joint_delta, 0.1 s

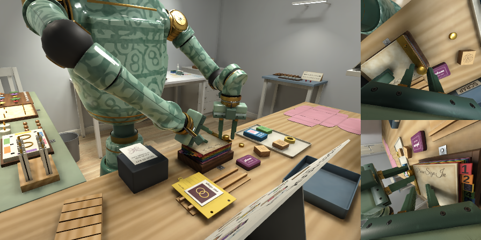R joints 85 7 -128 87 -116 -8 -71, 391 134 897, 0 84 -54, -1 -54 -84, 25. L joints 35 32 -41 105 93 -133 -132, 425 206 892, 1 0 -100, 71 70 1, 33. Torso joints 389. Base. Camera 834 -365 1212, -71 60 -36, 64 77 3

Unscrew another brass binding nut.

R499498497497500498502501 L499494504494504492276500 B500500500
